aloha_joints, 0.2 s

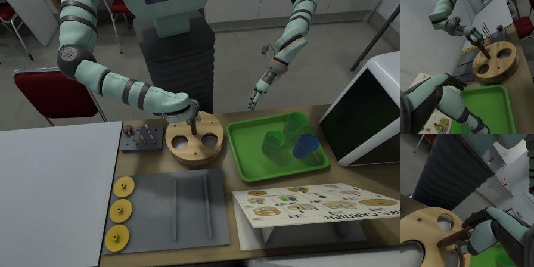R joints 64 33 -74 76 136 -88 -67, 405 -57 175, 1 1 -100, -75 66 0, 27, tips 12 20 104, 20 59 105, 5 59 105. L joints 34 60 -45 107 91 -60 -2, 433 197 203, 0 0 -100, -49 87 0, 81, tips 13 10 103, 18 -89 104, 3 -89 105. Torso joints 343. Base. Camera 829 -149 756, -51 14 -85, 33 94 -4
[0.598, 1.043, -0.785, 1.869, 1.592, -1.046, -0.041, 1.00, 0.013, 0.010, 0.103, 0.018, -0.089, 0.104, 0.003, -0.089, 0.105, 1.120, 0.572, -1.298, 1.327, 2.367, -1.534, -1.176, 0.34, 0.012, 0.020, 0.104, 0.020, 0.059, 0.105, 0.005, 0.059, 0.105, 0.343, 0.000, 0.000, 0.000]

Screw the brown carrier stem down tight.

[0.597, 1.043, -0.785, 1.870, 1.592, -1.045, -0.042, 1.00, 0.013, 0.010, 0.103, 0.018, -0.089, 0.104, 0.003, -0.089, 0.105, 1.198, 0.422, -1.344, 1.142, 2.505, -1.903, -1.409, 0.34, 0.012, 0.019, 0.104, 0.020, 0.059, 0.105, 0.005, 0.059, 0.105, 0.343, 0.000, 0.000, 0.000]
